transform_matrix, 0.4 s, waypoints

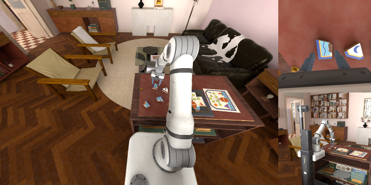R 632 22 883, 0 0 -100, -29 -96 0, 55. Base. Head 3 52. Camera -1 154 1530, 62 3 -78, 5 -100 0
matrix: 0.958 -0.286 0.002 0.632 -0.286 -0.958 -0.005 0.022 0.003 0.004 -1.000 0.883; gripper: 0.055
base: 0.000 0.000 0.000
head: 0.052 0.900

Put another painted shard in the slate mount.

matrix: 0.958 -0.286 0.001 0.632 -0.286 -0.958 0.004 0.021 0.000 -0.004 -1.000 0.854
